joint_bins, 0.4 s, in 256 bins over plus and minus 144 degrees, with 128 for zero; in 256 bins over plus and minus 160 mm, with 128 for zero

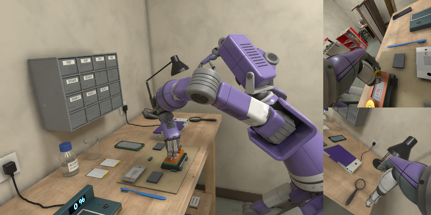R joints 64 126 -1 99 125 -78 6, 377 -423 313, 0 0 -100, 100 0 0, 96, tips 15 -12 123, 21 106 124, 4 106 125, -13 107 122. L joints 164 25 -135 95 122 -103 173, 475 216 79, -1 0 -100, 58 -82 0, 18, tips 14 -30 124, 23 -63 125, 7 -64 125, -10 -43 55. Torso joints 315. Base. Camera 248 986 497, 30 -92 -26, -96 -29 -8

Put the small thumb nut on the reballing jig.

128 128 128 128 128 128 128 255 128 128 128 128 128 128 128 128 128 128 128 128 128 127 127 128 129 129 128 8 128 128 128 128 128 128 128 128 128 128 128 128 128 128 128 128
